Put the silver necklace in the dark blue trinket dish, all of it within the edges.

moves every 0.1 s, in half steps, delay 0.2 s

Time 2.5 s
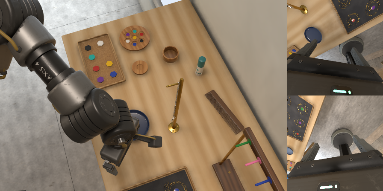C564 R456676202500600500457500410110e392597176 L482698305500600500457500410110e436604342

hold
L502498500499498496500
L504498503498496487492
L509494506496494479500
L512492510495492471491
L518486515494490464500
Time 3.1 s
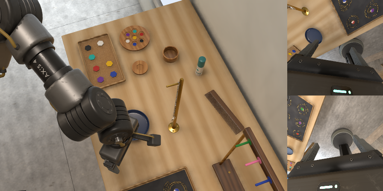C564 R456676202500600500457500410110e392597176 L483697305507600499459502409102e434605345

L519484518495490460489
L523480520493490460500
L522480524493488460488
L524476527495488462500
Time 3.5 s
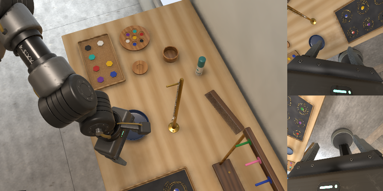C564 R456676202500600500457500410110e392597176 L487694309532595496466507406082e426610356

L525474531495488462488
L527472531495490462500
L527472533495490460488
L526470535495490460500
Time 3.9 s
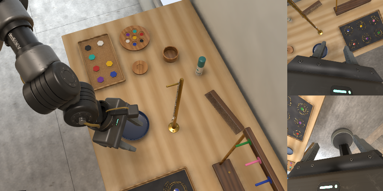C564 R456676202500600500457500410110e392597176 L492689314555583495476510403058e419618366

L526470535493488462491
L526468535493488462500
L526468535495488460492
L524468535495488460500
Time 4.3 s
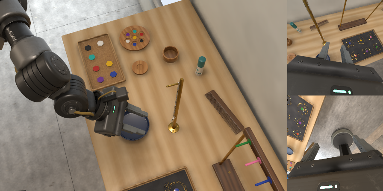C564 R456676202500600500457500410110e392597176 L497684321575566497486511402037e413630375

L523470533495490462497
L523470531495490462500
L521470530495490460500
L517472528493488460500
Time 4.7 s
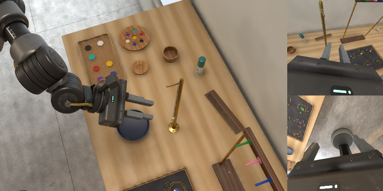C564 R456676202500600500457500410110e392597176 L502678328590544500496509401026e407639380

L516474525493488460500
L513476521495490462500
L509480516494492464500
L506482513495492469500
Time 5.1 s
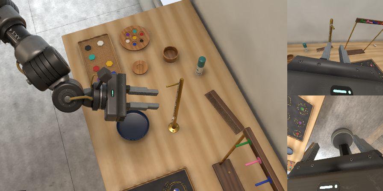C564 R456676202500600500457500410110e392597176 L506672333598517507506504400026e400647384

L504486511497492473500
L503488509498494479500
L501492504
L502494502
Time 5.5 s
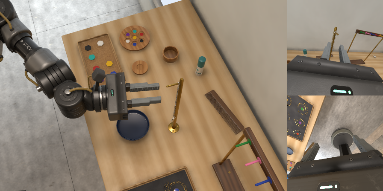C564 R456676202500600500457500410110e392597176 L506670335599502511511500401026e400660385

L500496500500500498500
hold
hold
hold
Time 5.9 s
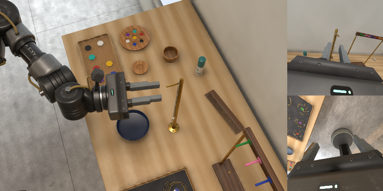C564 R456676202500600500457500410110e392597176 L507669336599500511511500401026e400661385

hold
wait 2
L500500498
hold
hold
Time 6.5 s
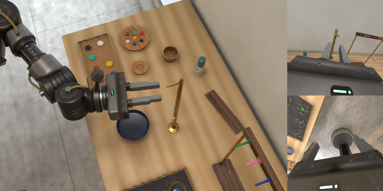C564 R456676202500600500457500410110e392597176 L507669335599500511511500401026e400661385

hold
L514498502
L530498505
L541500507
L544500506
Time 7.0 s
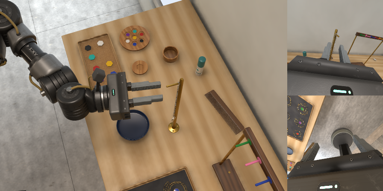C564 R456675202500600500457500410110e392597176 L509669336599500511511500401026e402661385

L537500507
L528500505
L518498503
L510498502
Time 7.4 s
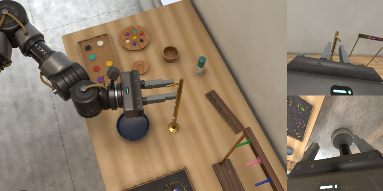C564 R456676202500600500457500410110e392597176 L517670337599500511511500401026e406661384

hold
hold
L500500500500500500474
hold
hold
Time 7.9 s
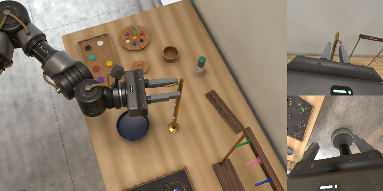C564 R456676202500600500457500410110e392597176 L518669337599500511511500401026e407661383

hold
hold
hold
hold
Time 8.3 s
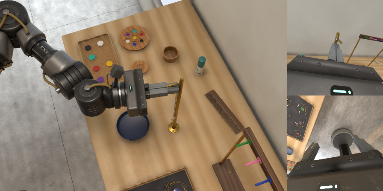C564 R456676202500600500457500410110e392597176 L518669338599500511511500401000e407661383

hold
hold
hold
hold
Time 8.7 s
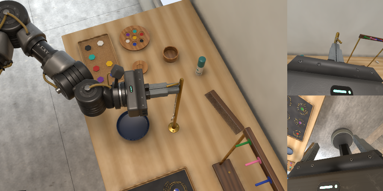C564 R456676202500600500457500410110e392597176 L518669338599500511511500401000e407661383

hold
hold
hold
hold
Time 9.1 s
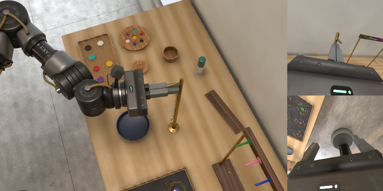C564 R456676202500600500457500410110e392597176 L518669338599500511511500401000e407661383

hold
hold
hold
hold
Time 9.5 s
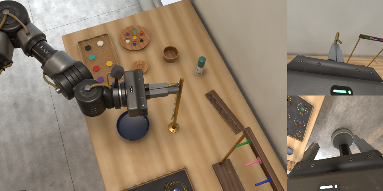C564 R456676202500600500457500410110e392597176 L518669338599500511511500401000e407661383

hold
hold
hold
hold
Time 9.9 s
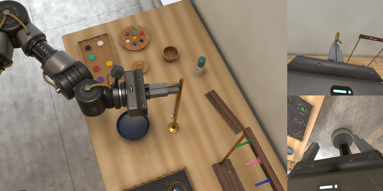C564 R456676202500600500457500410110e392597176 L518669338599500511511500401000e407661383

hold
hold
hold
hold
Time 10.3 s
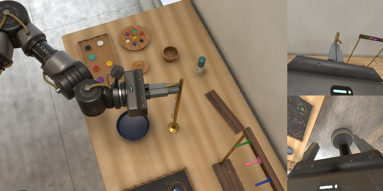C564 R456676202500600500457500410110e392597176 L518669338599500511511500401000e407661383

hold
hold
hold
hold
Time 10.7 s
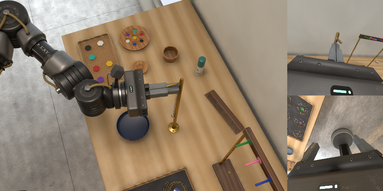C564 R456676202500600500457500410110e392597176 L518669338599500511511500401000e407661383

hold
hold
hold
hold
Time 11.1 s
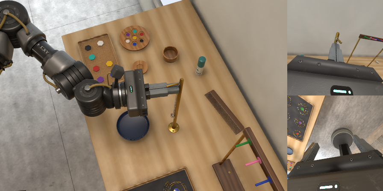C564 R456676202500600500457500410110e392597176 L518669338599500511511500401000e407661383

hold
hold
hold
hold
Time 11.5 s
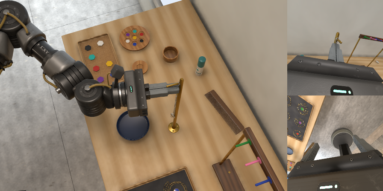C564 R456676202500600500457500410110e392597176 L518669338599500511511500401000e407661383

hold
hold
hold
hold
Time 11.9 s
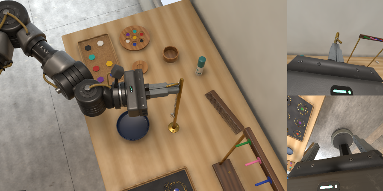C564 R456676202500600500457500410110e392597176 L518669338599500511511500401000e407661383

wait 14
L500500498
L496494497
L489490494
L477486492
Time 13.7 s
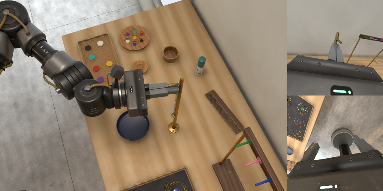C564 R456676202500600500457500410110e392597176 L518669337599500511511500401000e407661383

L468486488
L464488487
L464492485
L464498487499500504500e477502504
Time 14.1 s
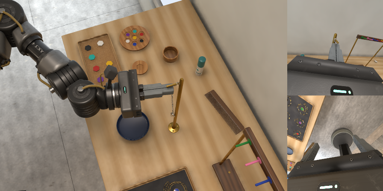C564 R456676202500600500457500410110e392597176 L513667335599500511511500401000e404660384

L463504491499500508500e472490507
L462510499500502512500e462470505
L462522505499506518500
L460532509500510524500
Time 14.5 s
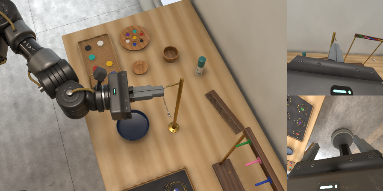C564 R456676202500600500457500410110e392597176 L508667334599504511511499401000e400658385

L453538512499512528500
L446548517500516535500
R493496505 L493498505500500500500
L497496506499496494500
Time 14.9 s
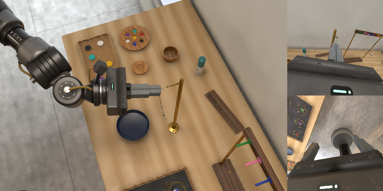C564 R457676201499600500457500410110e392597176 L506668335599515504504499400000e394649385

hold
hold
hold
R499498496 L492506499
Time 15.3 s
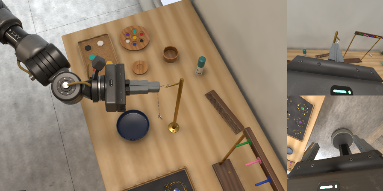C564 R456676203500600500457500410110e392597177 L506667337599511505506498400000e395651385

R498498498 L496506499
L500504500
hold
R498500502 L498500502
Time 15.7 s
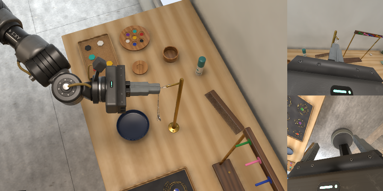C564 R456676202500600500457500410110e392597176 L506667336599511505505498400000e395651385

hold
hold
hold
L498502500
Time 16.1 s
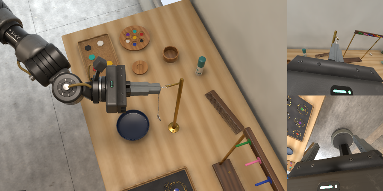C564 R456676202500600500457500410110e392597176 L506667336599512505506498400000e395650385

hold
hold
hold
R500500500
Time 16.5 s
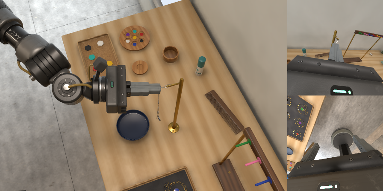C564 R456676202500600500457500410110e392597176 L506667336599512505506498400000e396650385

hold
hold
hold
hold
hold
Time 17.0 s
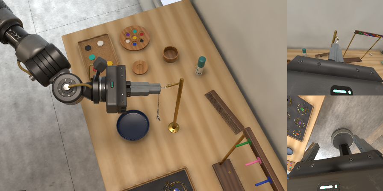C564 R456676202500600500457500410110e392597176 L506667336599512505506498400000e396650385

hold
L501496496504502503500
L501490494505504505500
L502484490503506505500
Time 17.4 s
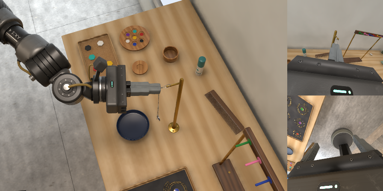C564 R456676202500600500457500410110e392597176 L507666336599512505505499400000e396650385

L500482490501506506500
L500480488
L496482489499504506500
L492484488499506504500
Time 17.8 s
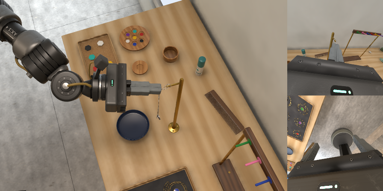C564 R456676202500600500457500410110e392597177 L507663334599516502502501400000e397647384

L487488492501506504500
R498498500 L485492493501506504500
L485496493501506504500
L485498493499506504500
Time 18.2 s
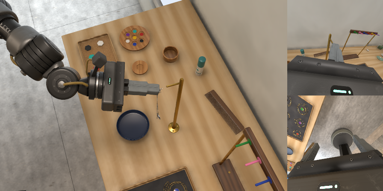C564 R456676202500600500457500410110e392597176 L505661332598519498498501400000e395644384

L489498496499506504500
hold
L498500500
hold
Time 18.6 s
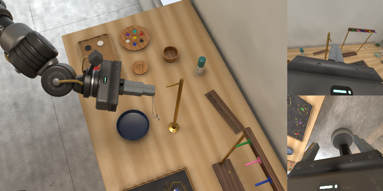C564 R456676202500600500457500410110e392597176 L502661331598521495494501400000e393643384

hold
hold
hold
hold
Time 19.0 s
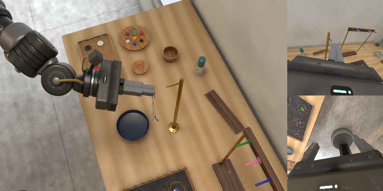C564 R456676202500600500457500410110e392597176 L503661331598521494494501400000e393643384

hold
hold
hold
hold
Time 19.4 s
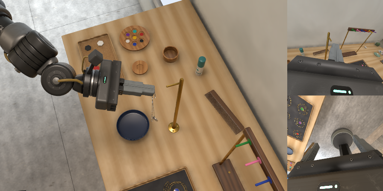C564 R456676202500600500457500410110e392597176 L503661331598521494494501400000e393643384

hold
hold
hold
hold
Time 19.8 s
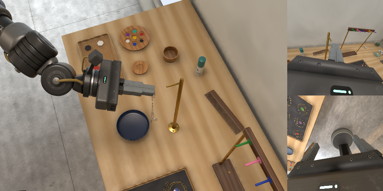C564 R456676202500600500457500410110e392597176 L502661331598521494494501400000e393643384

hold
hold
hold
hold
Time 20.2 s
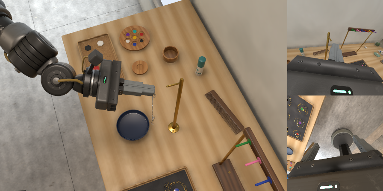C564 R456676202500600500457500410110e392597176 L502661331598521494494501400000e393643384

hold
hold
hold
hold
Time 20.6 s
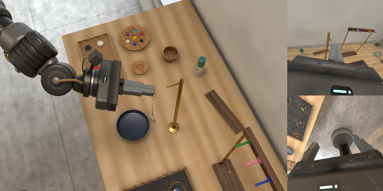C564 R456676202500600500457500410110e392597176 L502661331598521494494501400000e393643384

hold
hold
hold
hold
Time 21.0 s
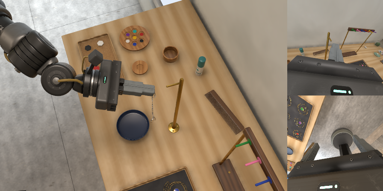C564 R456676202500600500457500410110e392597176 L502661331598521494494501400000e393643384

hold
hold
hold
hold
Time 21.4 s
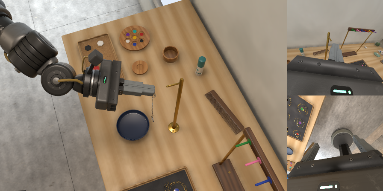C564 R456676202500600500457500410110e392597176 L502661331598521494494501400000e393643384

hold
hold
hold
hold
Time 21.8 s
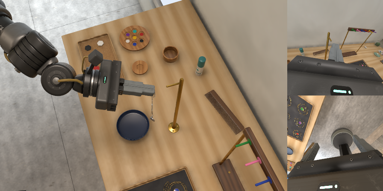C564 R456676202500600500457500410110e392597176 L502661331598521494494501400000e393643384

hold
hold
hold
hold
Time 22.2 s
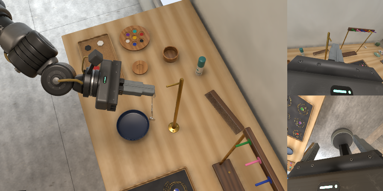C564 R456676202500600500457500410110e392597176 L502661331598521494494501400000e393643384

hold
hold
hold
hold
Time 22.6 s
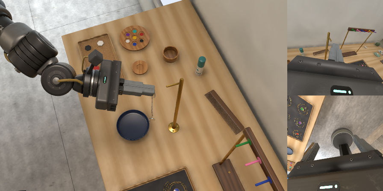C564 R456676202500600500457500410110e392597176 L502661331598521494494501400000e393643384

hold
hold
hold
hold
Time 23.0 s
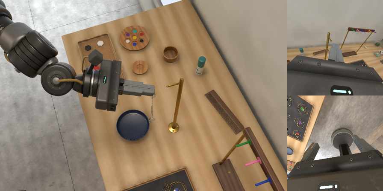C564 R456676202500600500457500410110e392597176 L502661331598521494494501400000e393643384

hold
hold
hold
hold
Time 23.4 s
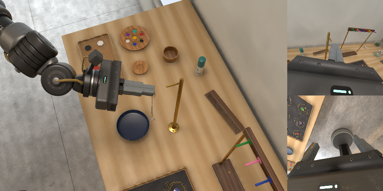C564 R456676202500600500457500410110e392597176 L502661331598521494494501400000e393643384

hold
hold
hold
hold
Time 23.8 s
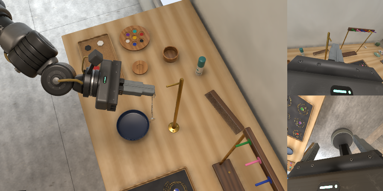C564 R456676202500600500457500410110e392597176 L502661331598521494494501400000e393643384

L494506501500500502500
L489514504499502504500
L484524509501504506500
L479530513501504506500
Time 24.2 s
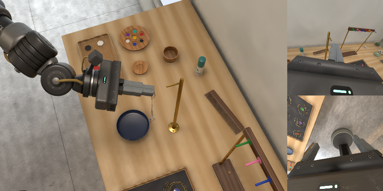C564 R456676202500600500457500410110e392597176 L502662331597523494494500400000e391643384

L477536514501504506500
L477538514501504506500
L477538514501504508500
L477536514501504508500
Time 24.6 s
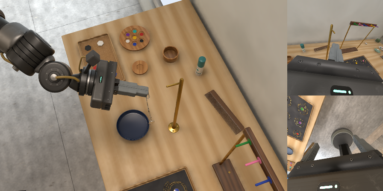C564 R456676202500600500457500410110e392597176 L497670335596527491491501400000e385645385

L475536514501506508500
L475536514501506508500
L477538514501504508500
L477536514501504506500
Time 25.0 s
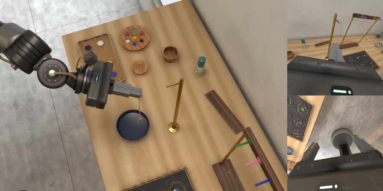C564 R456676202500600500457500410110e392597176 L493676337594532488488501401000e378646385

L477538514501504506500
L477534514501504506500
L480530511501504506500
L486520508501502504500
